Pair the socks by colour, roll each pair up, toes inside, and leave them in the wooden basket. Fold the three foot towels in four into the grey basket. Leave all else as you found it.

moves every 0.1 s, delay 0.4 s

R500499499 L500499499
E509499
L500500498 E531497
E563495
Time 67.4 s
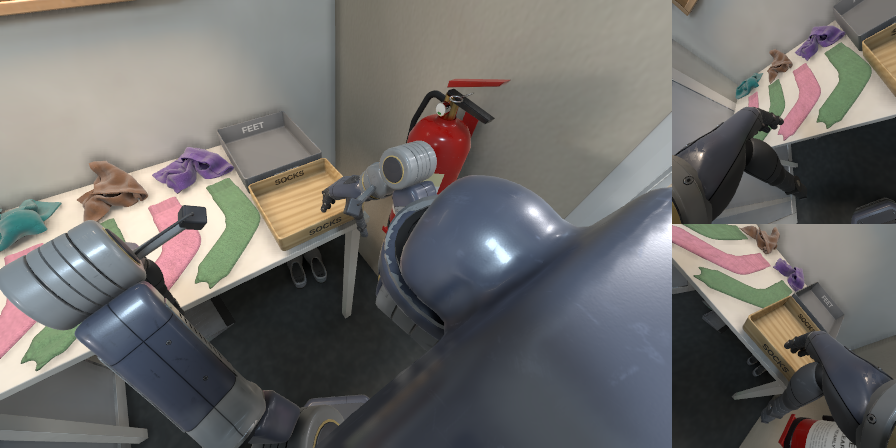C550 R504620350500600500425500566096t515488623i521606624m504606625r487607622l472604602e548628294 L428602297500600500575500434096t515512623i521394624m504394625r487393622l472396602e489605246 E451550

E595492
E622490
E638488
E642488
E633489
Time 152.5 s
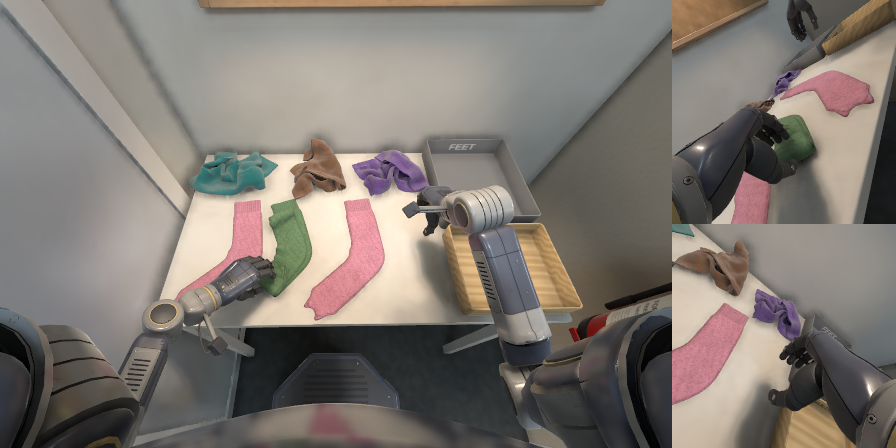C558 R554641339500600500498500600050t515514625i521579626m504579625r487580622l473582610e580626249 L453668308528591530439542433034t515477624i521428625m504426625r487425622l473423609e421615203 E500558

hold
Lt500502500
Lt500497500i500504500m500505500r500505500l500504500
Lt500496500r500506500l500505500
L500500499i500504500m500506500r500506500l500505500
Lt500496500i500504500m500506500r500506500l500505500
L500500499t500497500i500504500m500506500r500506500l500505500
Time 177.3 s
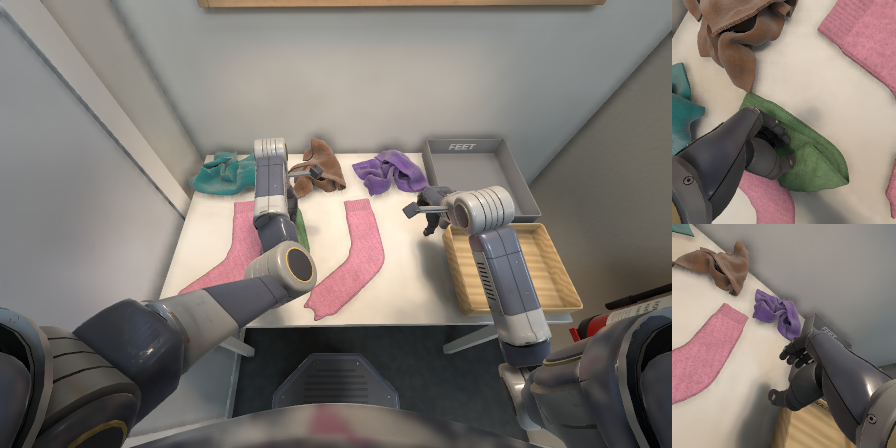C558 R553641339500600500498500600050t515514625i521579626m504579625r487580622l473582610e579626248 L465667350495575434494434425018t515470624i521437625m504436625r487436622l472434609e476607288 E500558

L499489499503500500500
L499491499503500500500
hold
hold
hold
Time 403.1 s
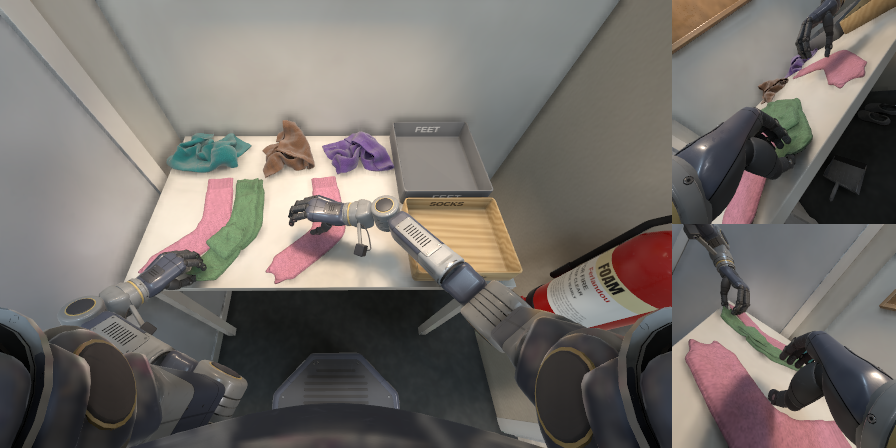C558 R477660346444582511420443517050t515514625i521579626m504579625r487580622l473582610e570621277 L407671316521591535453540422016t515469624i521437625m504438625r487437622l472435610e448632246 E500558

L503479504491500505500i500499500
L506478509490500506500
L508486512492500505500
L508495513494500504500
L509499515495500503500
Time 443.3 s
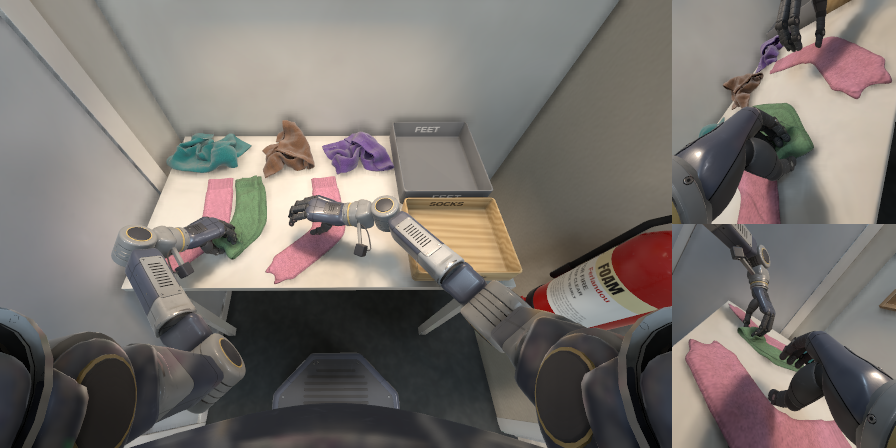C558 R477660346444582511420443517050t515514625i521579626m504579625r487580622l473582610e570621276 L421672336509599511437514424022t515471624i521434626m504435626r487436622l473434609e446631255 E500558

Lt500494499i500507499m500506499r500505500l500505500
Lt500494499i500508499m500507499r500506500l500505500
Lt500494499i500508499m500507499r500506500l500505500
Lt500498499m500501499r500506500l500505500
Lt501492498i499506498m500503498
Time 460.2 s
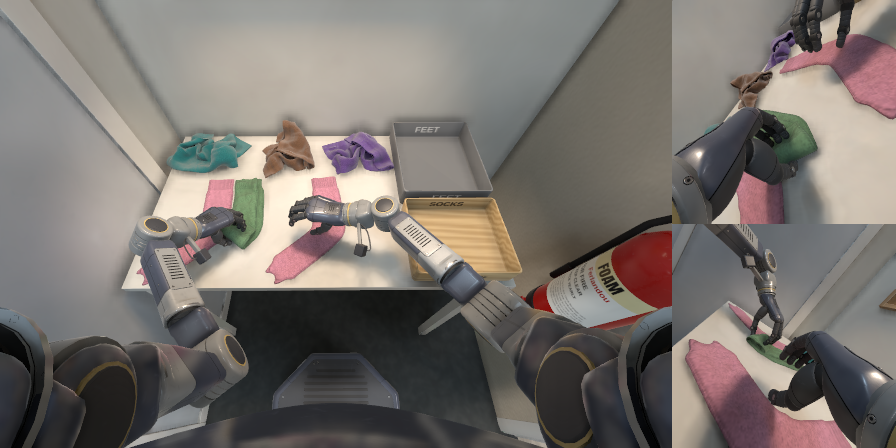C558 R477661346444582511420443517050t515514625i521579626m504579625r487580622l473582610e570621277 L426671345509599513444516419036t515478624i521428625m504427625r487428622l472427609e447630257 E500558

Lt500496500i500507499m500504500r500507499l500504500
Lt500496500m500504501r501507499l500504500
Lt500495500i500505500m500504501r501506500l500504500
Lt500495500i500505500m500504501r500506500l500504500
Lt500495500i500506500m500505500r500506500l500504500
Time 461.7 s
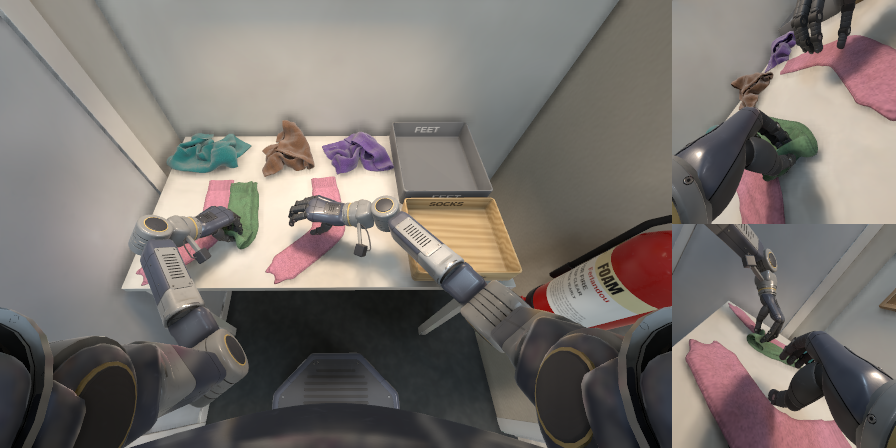C558 R476661346444582511420443517050t515514625i521579626m504579625r487580622l473582610e569621277 L426671345509599514444516419010t515468625i521442627m504443626r487449622l472448609e447630257 E500558

Ll500501500
Lt501481494
hold
L500505498r500503499
Li500513495
Lm500506498
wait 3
Lm501505498
hold
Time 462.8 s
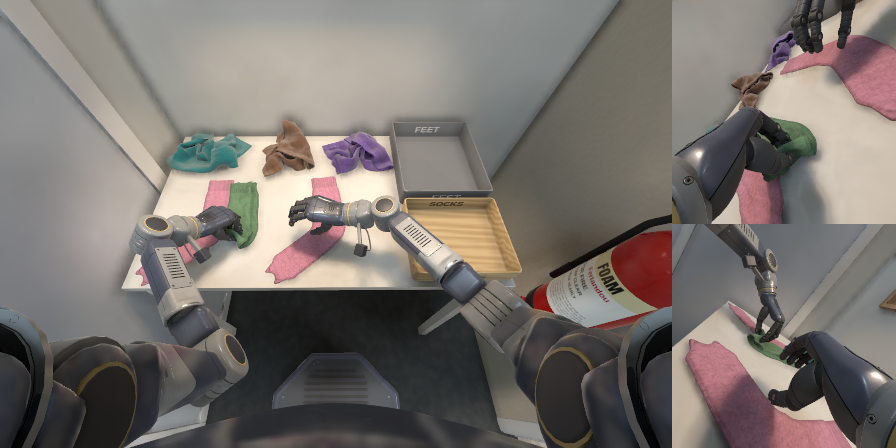C558 R476661346444582511420443517050t515514625i521579626m504579625r487580622l473582610e569621277 L426671346509599514444516419006t515465625i522444627m503444626r487449622l472450609e447630257 E500558

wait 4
L500502498497499501500
L501499498495498503500
L502495498493496504500r501504498
L502491498491495505500
L502488499490495506500i498512496
L503487500490495506500
L504488499489494506500
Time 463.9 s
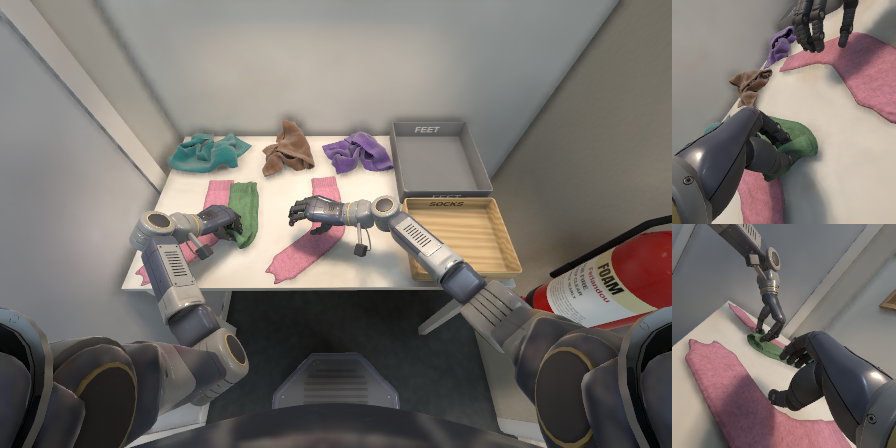C558 R477661346444582511420443517050t515514625i521579626m504579625r487580622l473582610e570621277 L426670346507599511445512418006t515465625i522444627m504444626r487449622l472450609e447630257 E500558

L504488498488493506500l501501500
L504489497488493506500
L504490497488493506500m500505498e505495517
L503492497488492506500
L504494498487492505500
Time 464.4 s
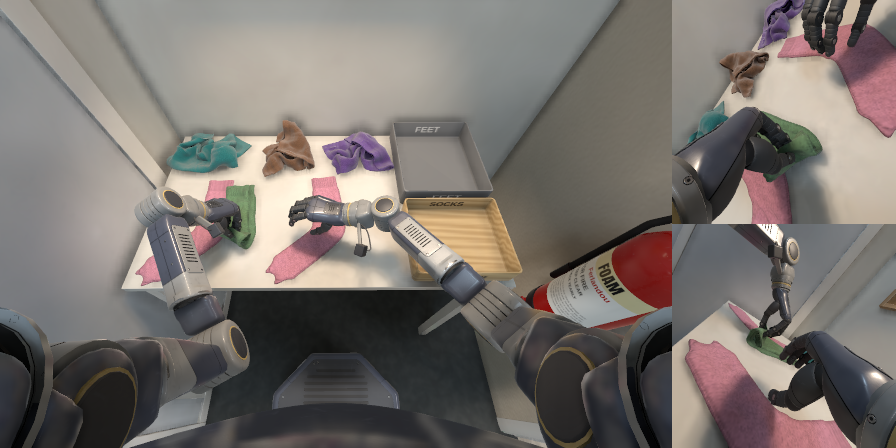C558 R477661346444582511420443517050t515514625i521579626m504579625r487580622l473582610e570621276 L427664344495599489454488412006t515466626i521445627m504444625r487452621l472450609e447629261 E500558

L503497499487493505500
L502500501487494504500
L502501502487494504500t502480493
L502500502487494504500
L502500502488494503500
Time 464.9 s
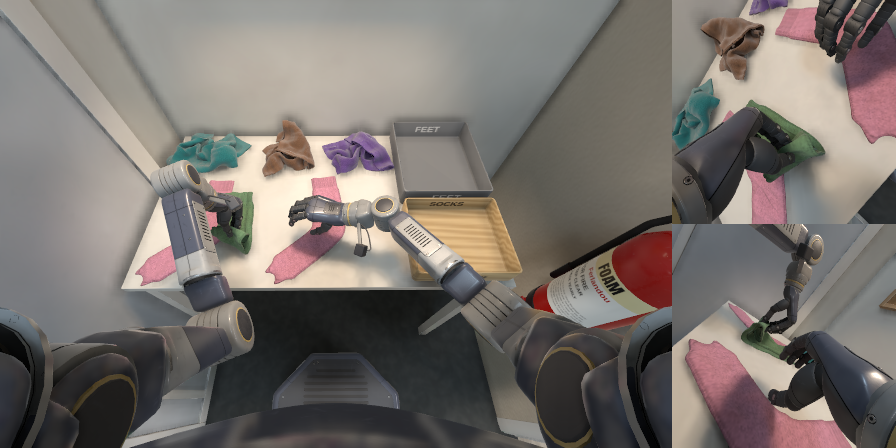C558 R477660346444582511420443517050t515514625i521579626m504579625r487580622l473582610e570621276 L428660342489594467468466412006t515466626i521445627m504445625r487452621l473451609e449626269 E500558

L501500502489494503500
L501500502491495503500r500501500
L501499502494497502500
L500499500497499501500
Lr501502499
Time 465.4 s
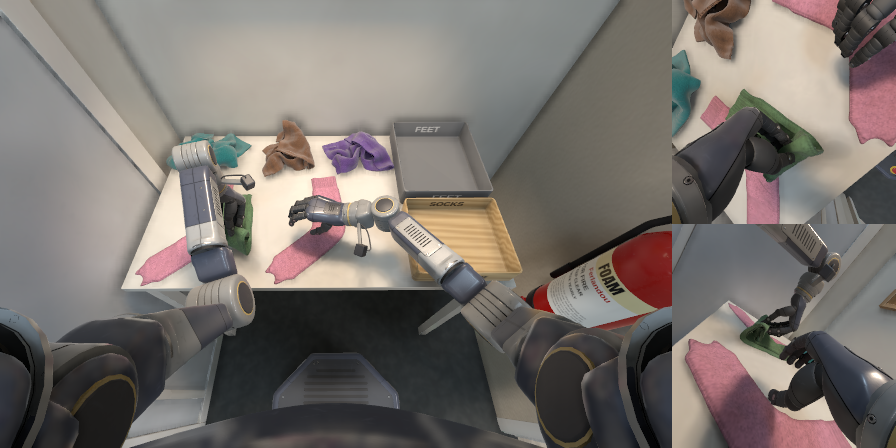C558 R477660346444582511420443517050t515514625i521579626m504579625r487580622l473582610e570621276 L429660343488581442483441421006t515466626i521445627m504445625r487452621l473451609e449621280 E500558

hold
hold
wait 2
Lr500501500
hold
hold
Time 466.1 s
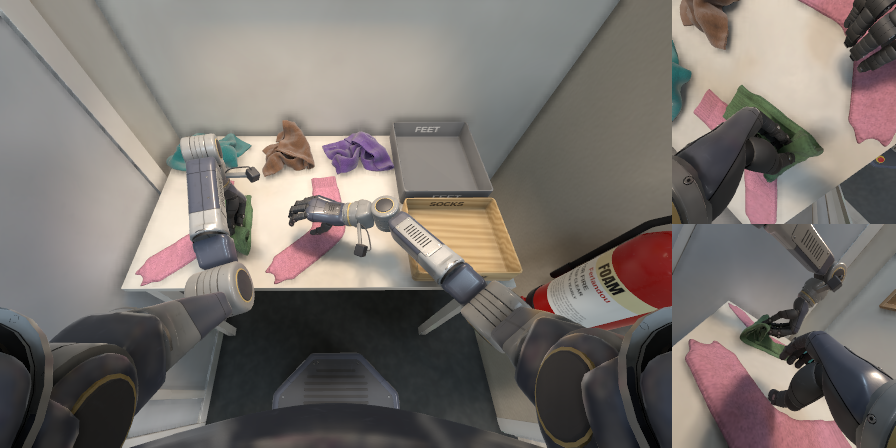C558 R477660346444582511420443517050t515514625i521579626m504579625r487580622l473582610e570621276 L429660343488575435487434426005t515466626i521445626m504445625r487452621l473451609e449618285 E500558

Lr500502499
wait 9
L501501501499499500500
L500503502498498500500
L499504503498497500500
L499504504498496500500
L499504506498496501500
L499505507498496501500
L499505506498496500500
L499504507499496500500
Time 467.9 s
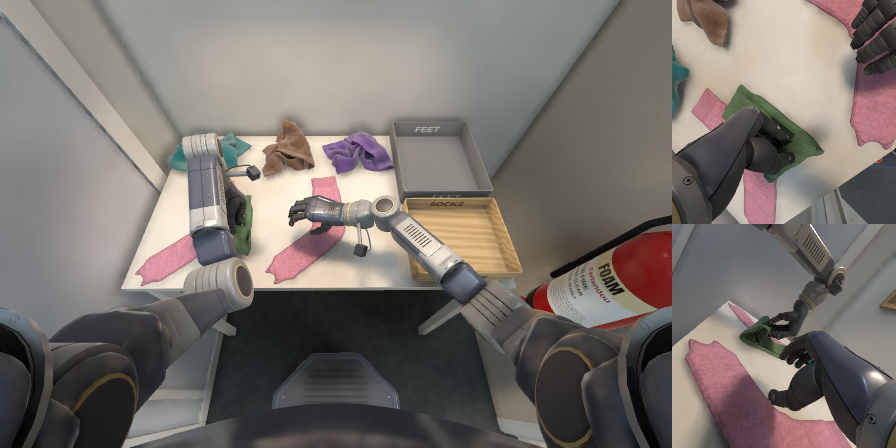C558 R477660346444582511420443517050t515514625i521579626m504579625r487580622l473582610e570621276 L429661344490574433489433427005t515466626i521445626m504445625r487452621l473451609e448617287 E500558

L498504507500497500500
L498504507500497500500
L499503507500497501500
L499503506500497501500
L499503506501497500500
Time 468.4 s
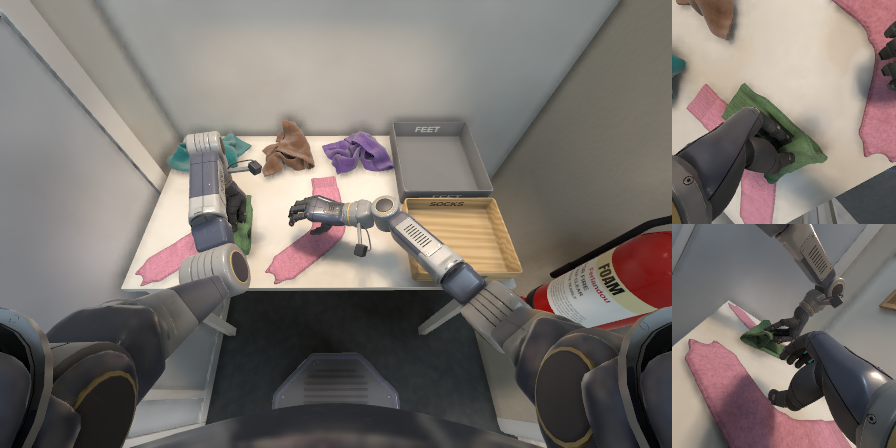C558 R477660346444582511420443517050t515514625i521579626m504579625r487580622l473582610e570621276 L429664348495571430495430429005t515466626i521445626m504445625r487452621l473451609e447613292 E500558

L499503506
L499502505501499500500
L499501503501499500500
L500500500501499500500
L500499499
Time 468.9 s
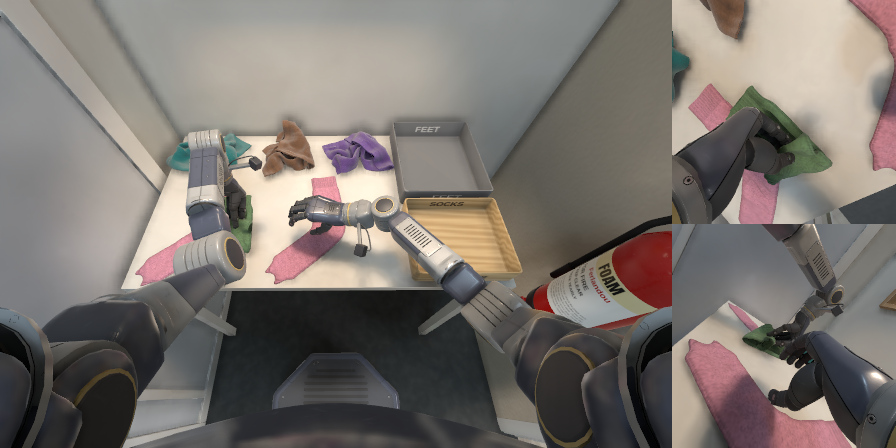C558 R477660345444582511420443517050t515514625i521579626m504579625r487580622l473582610e570621276 L428666352499571430499430429005t515466625i521445626m504445625r487452621l473451609e445609295 E500558

hold
hold
hold
hold
hold
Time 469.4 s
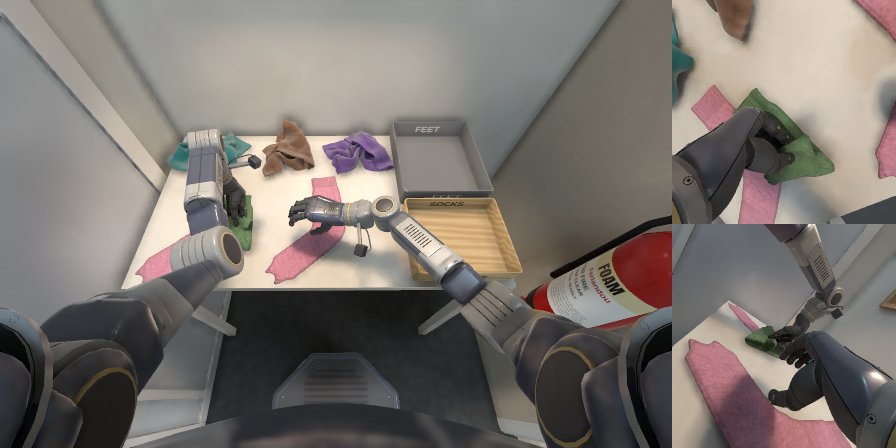C558 R477660345444582511420443517050t515514625i521579626m504579625r487580622l473582610e570621276 L427667354500572431500431428005t515466625i521445627m504445625r487452621l473451609e444608297 E500558

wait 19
Lt502482494i499510496m500504498r500500499l499499500
L500498500501500500500t501490496i499503498m500499499r500494500l499494501
L500497501502500500500t501500498i500493500m500494500r500489501l499487501
L501498501502500500500t501504499i500490500m500493500r500486501l501490500
L501498501i500493499m500494500r501491500l500493499
L500498501501500500500t500504500m500497500r500494500l500494499
Lt500501500i500500499r500498500
L500499499501500500500
Lm500501500
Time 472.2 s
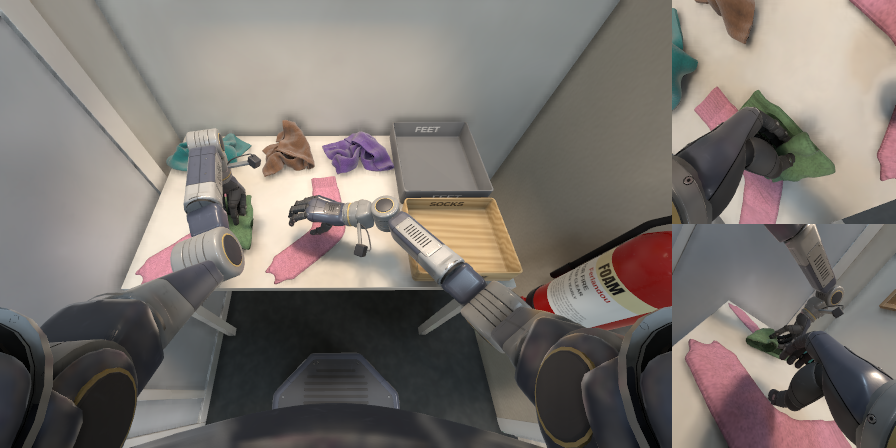C558 R477660345444582511420443517050t515514625i521579626m504579625r487580622l473582610e570621276 L427667355500573432500432427015t515468624i521437626m504438625r487439622l472439609e445608296 E500558

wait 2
Lt500501500i500499500m500499500r500499500l501499500
L500499502501500500500t500506500i500494500m500494500r500494500l501494500
L500498505503500500500
L500498507505500500500t500504500
L501497508507500500500
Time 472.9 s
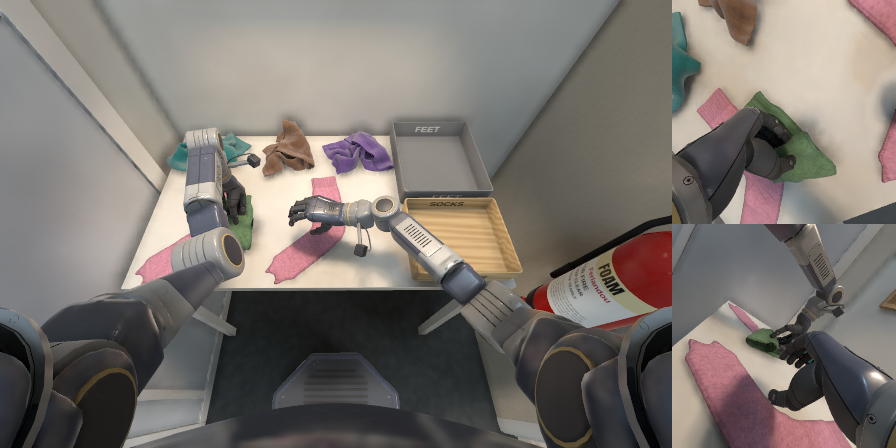C558 R477660345444582511420443517050t515514625i521579626m504579625r487580622l473582610e570621276 L427666356500574433500433426018t515470624i521436625m504437625r487436622l472434609e445608296 E500558

L501493508510500500500
L500489507513500500500
L500486503514500500500
L500484499514500500500
L500484497514500500500
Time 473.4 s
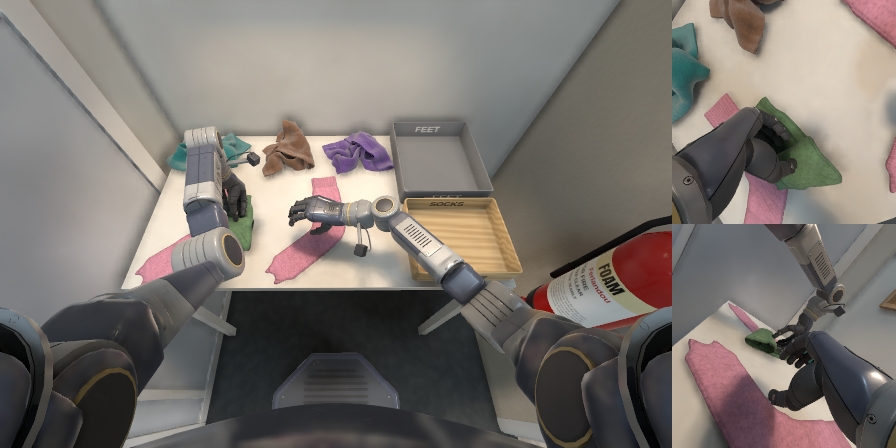C558 R477660345444582511420443517050t515514625i521579626m504579625r487580622l473582610e570621276 L427666359500578437500437422030t515476624i521431625m504431625r487430622l473428609e445608296 E500558

L500484497513500500500
L501487496513500500500
L501489495514500500500
L500491492514500500500
L500492489514500500500
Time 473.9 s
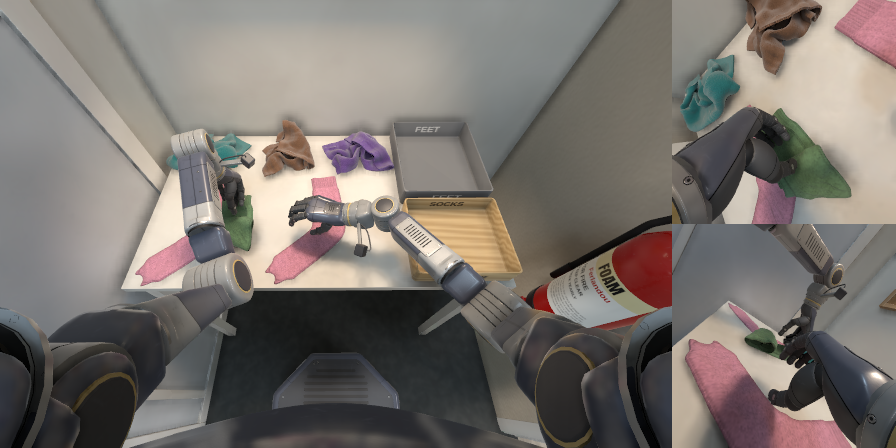C558 R477660345444582511420443517050t515514625i521579626m504579625r487580622l473582610e570621276 L427659362500592461500461408030t515476624i521431625m504431625r487430622l473428609e448617286 E500558

L501493486514500499500
L501494484514500499500
L501495483514500500500
L500497483512500500500
L500498485510500500500
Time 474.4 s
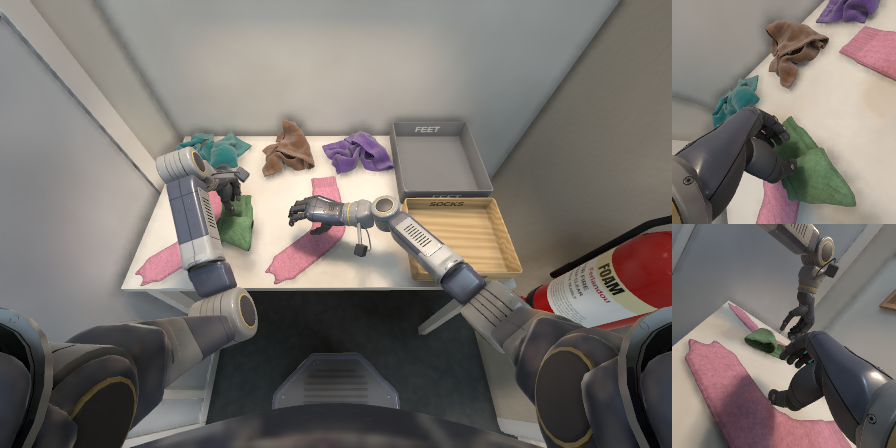C558 R477660346444582511420443517050t515514625i521579626m504579625r487580622l473582610e570621276 L427654360499599486500486401030t515476624i521431625m504431625r487430622l473428609e450625273 E500558

L501499489507500500500
L501499494
L500500498501500500500
L500500499
hold
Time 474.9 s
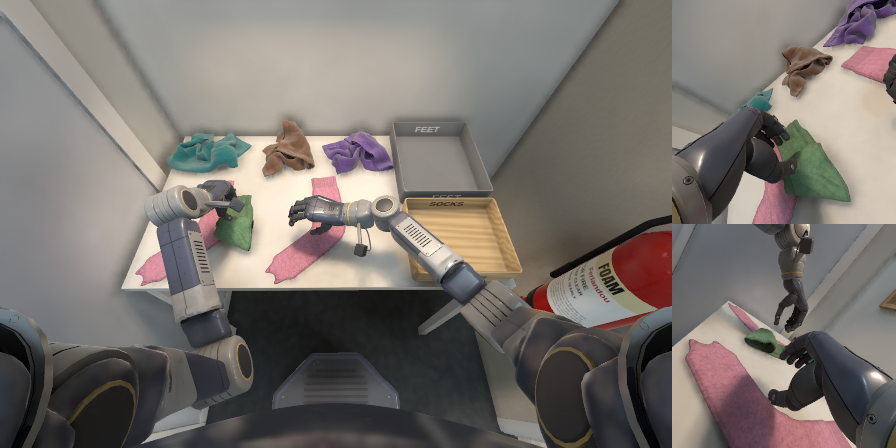C558 R477660346444582511420443517050t515514625i521579626m504579625r487580622l473582610e570621276 L427652353499599511500511401030t515476624i521431625m504431625r487430622l473428609e450631254 E500558

hold
L500500495500501500500t500504500i500496500m500495500r500496500l500496500
L500502491501503500500t500509500i500491500m500491500r500491500l500492500
L499505486502504500500
L499506483502505499500l500495500
